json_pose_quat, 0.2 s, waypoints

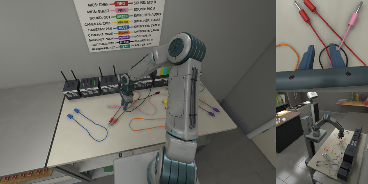R 489 134 71, -12 25 -96, 97 25 -5, 31. Base. Camera 1 135 737, 66 -13 -74, -20 -98 0
{"arm": {"position": [0.489, 0.134, 0.071], "rotation": [0.124, -0.610, -0.780, -0.064], "gripper": 0.031}, "base": [0.000, 0.000, 0.000]}

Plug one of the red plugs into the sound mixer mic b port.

{"arm": {"position": [0.468, 0.159, 0.073], "rotation": [0.155, -0.518, -0.838, -0.071]}}
